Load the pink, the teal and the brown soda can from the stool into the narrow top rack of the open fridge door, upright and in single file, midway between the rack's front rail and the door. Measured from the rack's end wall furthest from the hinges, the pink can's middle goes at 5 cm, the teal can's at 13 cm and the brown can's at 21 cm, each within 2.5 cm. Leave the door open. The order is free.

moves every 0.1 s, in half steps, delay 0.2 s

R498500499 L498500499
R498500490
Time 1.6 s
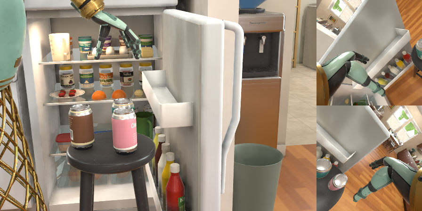C517 R471539496500600500599500511081t513490603i518589604m503590605e425457459 L459544578500600500401500489080t513510603i518411604m503411605e416457551

R500500476
R501500457
R505500439
R507500424
R506502417
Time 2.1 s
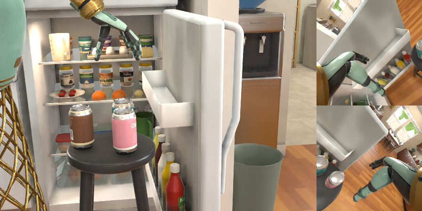C517 R472539487500600500599500511081t513490603i518589604m503590605e424457452 L459544578500600500401500489080t513510603i518411604m503411605e416457552

R505502424
R505500434
R504500451
R501500468
R501500483
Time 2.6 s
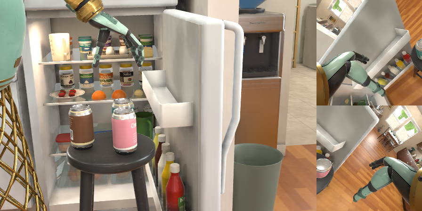C517 R474539468499600501599500511081t513490603i518589604m503590605e419459439 L459544578500600500401500489080t513510603i518411604m503411605e416457552

hold
R497500501
hold
hold
hold
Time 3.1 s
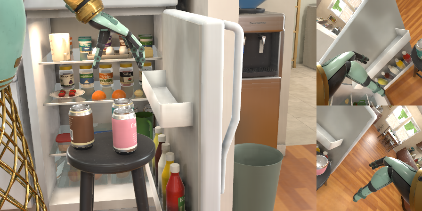C517 R475539466500600500599500511081t513490603i518589604m503590605e418459438 L459544578500600500401500488080t513510603i518411604m503411605e416457552

hold
R496500500
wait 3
L497502497
L502512486497506501500
L511528465491512500500e520514513
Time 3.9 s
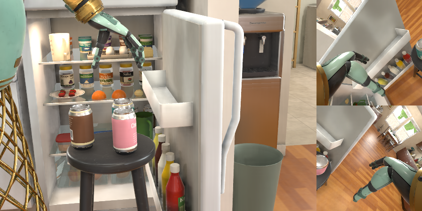C517 R475539466500600500599500511081t513490603i518589604m503590605e418459438 L459544578500600500401500488080t513510603i518411604m503411605e416458551

L516544444487518501500e529522524
L519556421481522498500e538530528
L519564401476522496500e545540533
L517564387471520496500e547550538
L513558377467516494500e545560542
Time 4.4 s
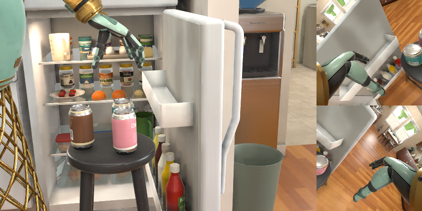C517 R475539466500600500599500511081t513490603i518589604m503590605e418459438 L464555562499599488400499504080t513510603i518411604m503411605e424464557

L509546375464510493500e543568545
L506534382466502494500e538574547
L506524396467494494500e530578546
L509514414470486498500e522578545
L511506435475482502500e514574539
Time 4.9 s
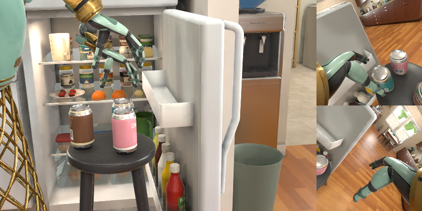C517 R475539466500600500599500511081t513490603i518589604m503590605e418459438 L468568528501591459401507511080t513510603i518411604m503411605e435482567

L511502455481480505500e506564536
L511500470484482506500e502558531
L508500482488484508500e498546530
L506502492492488508500e497534523
L503502497496494505500e498524510
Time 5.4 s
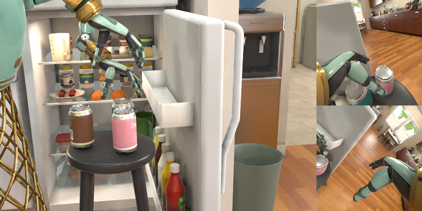C517 R475539466500600500599500511081t513490603i518589604m503590605e418458438 L471569513506582444400503493080t513510603i518411604m503411605e437498576

L498500499497498501500
hold
hold
hold
hold
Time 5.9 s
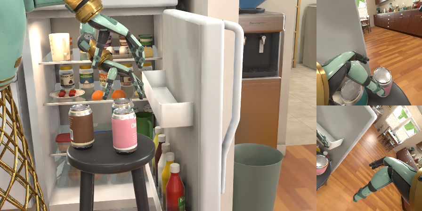C517 R475539466500600500599500511081t513490603i518589604m503590605e418458438 L472570512506581441401500489080t513510603i518411604m503411605e436501577

hold
hold
L497500503
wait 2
L498510495
L499522488
L499532482
L498538479
